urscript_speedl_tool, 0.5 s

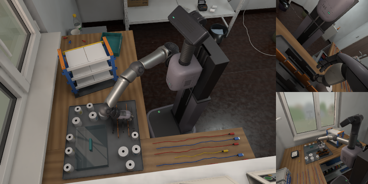R -66 1099 516, 11 99 1, 99 -11 10, 14, tips 13 26 105, 20 53 105, 5 53 105, -9 34 56. Base. Camera 1207, 0 84 54, 100 0 0

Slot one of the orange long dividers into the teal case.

speedl(in_tool([0.002, 0.001, 0.006, 0.00, 0.00, -0.01]), a=5)
rq_move(210)
set_thumb([0.000, 0.000, 0.000])
set_index([0.000, 0.000, 0.000])
set_middle([0.000, 0.000, 0.000])
set_ring([0.000, 0.000, 0.000])
set_base([0.000, 0.000, 0.000])
